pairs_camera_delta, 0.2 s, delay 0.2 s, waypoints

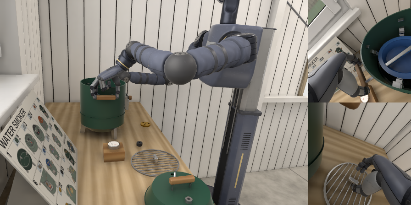R -312 25 1318, -18 98 9, -98 -18 -6, 40, tips 15 20 125, 24 75 125, 7 75 126, -10 40 66, -21 39 59. L -198 -29 951, -8 95 30, 97 0 25, 70, tips 16 -5 125, 24 -87 126, 6 -94 125, -10 -42 56, -22 -42 51. Base. Camera 1251, 8 -95 -30

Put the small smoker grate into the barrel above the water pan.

R: position x=-1 y=+29 z=+7 grip=-21 thumb thumb_x=+0 thumb_y=+12 thumb_z=+0 index index_x=+0 index_y=-9 index_z=+0 middle middle_x=+0 middle_y=-11 middle_z=+0 ring ring_x=+0 ring_y=+0 ring_z=-1 little little_x=+0 little_y=+0 little_z=+0 | L: position x=+1 y=-14 z=-4 rotation rx=+0.0 ry=-0.1 rz=+0.1 grip=+8 thumb thumb_x=+0 thumb_y=+4 thumb_z=+0 index index_x=+0 index_y=-5 index_z=+0 middle middle_x=+0 middle_y=-5 middle_z=+0 ring ring_x=+0 ring_y=+1 ring_z=+1 little little_x=+1 little_y=+1 little_z=+1 | base forward=+0 left=+0 turn_left=+0.0
